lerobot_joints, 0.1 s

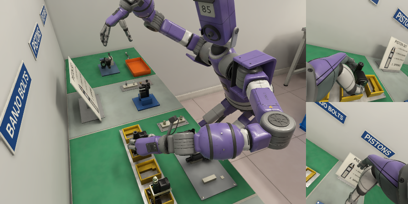R joints 155 27 -71 74 -101 103 -136, 586 -121 1182, 0 0 -100, 100 0 0, 96, tips 15 -12 123, 21 106 124, 4 106 125, -13 107 122. L joints 118 69 -90 92 131 -31 18, 609 224 893, 1 -82 -57, -100 -3 3, 47, tips 15 -14 124, 24 -75 125, 7 -77 125, -10 -43 56. Torso joints 279. Base. Camera 728 776 1491, -25 -76 -59, -94 34 -4
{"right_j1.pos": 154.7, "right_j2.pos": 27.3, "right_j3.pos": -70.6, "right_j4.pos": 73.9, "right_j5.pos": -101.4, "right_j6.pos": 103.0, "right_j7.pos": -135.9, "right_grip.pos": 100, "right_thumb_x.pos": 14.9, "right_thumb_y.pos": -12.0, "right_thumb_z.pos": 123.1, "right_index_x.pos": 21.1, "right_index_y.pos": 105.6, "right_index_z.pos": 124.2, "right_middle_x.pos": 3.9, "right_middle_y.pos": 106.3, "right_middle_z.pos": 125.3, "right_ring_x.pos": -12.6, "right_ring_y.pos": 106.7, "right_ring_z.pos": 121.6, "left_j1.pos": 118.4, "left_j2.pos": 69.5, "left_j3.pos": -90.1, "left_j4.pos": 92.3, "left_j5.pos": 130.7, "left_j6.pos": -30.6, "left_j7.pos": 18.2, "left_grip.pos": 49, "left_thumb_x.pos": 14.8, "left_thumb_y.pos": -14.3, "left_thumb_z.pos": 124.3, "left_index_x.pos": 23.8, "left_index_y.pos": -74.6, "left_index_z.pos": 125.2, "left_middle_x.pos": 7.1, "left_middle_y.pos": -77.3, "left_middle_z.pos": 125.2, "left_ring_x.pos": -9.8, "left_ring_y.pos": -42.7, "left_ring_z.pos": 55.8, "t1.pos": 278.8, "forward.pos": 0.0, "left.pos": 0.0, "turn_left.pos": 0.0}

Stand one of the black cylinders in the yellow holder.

{"right_j1.pos": 154.7, "right_j2.pos": 27.3, "right_j3.pos": -70.6, "right_j4.pos": 73.9, "right_j5.pos": -101.4, "right_j6.pos": 103.0, "right_j7.pos": -135.9, "right_grip.pos": 100, "right_thumb_x.pos": 14.9, "right_thumb_y.pos": -12.0, "right_thumb_z.pos": 123.1, "right_index_x.pos": 21.1, "right_index_y.pos": 105.6, "right_index_z.pos": 124.2, "right_middle_x.pos": 3.9, "right_middle_y.pos": 106.3, "right_middle_z.pos": 125.3, "right_ring_x.pos": -12.6, "right_ring_y.pos": 106.7, "right_ring_z.pos": 121.6, "left_j1.pos": 117.5, "left_j2.pos": 69.3, "left_j3.pos": -89.9, "left_j4.pos": 92.1, "left_j5.pos": 131.0, "left_j6.pos": -30.1, "left_j7.pos": 17.4, "left_grip.pos": 33, "left_thumb_x.pos": 17.6, "left_thumb_y.pos": -40.7, "left_thumb_z.pos": 119.2, "left_index_x.pos": 22.5, "left_index_y.pos": -61.2, "left_index_z.pos": 122.3, "left_middle_x.pos": 6.9, "left_middle_y.pos": -63.7, "left_middle_z.pos": 121.3, "left_ring_x.pos": -9.8, "left_ring_y.pos": -42.8, "left_ring_z.pos": 55.8, "t1.pos": 278.9, "forward.pos": 0.0, "left.pos": 0.0, "turn_left.pos": 0.0}
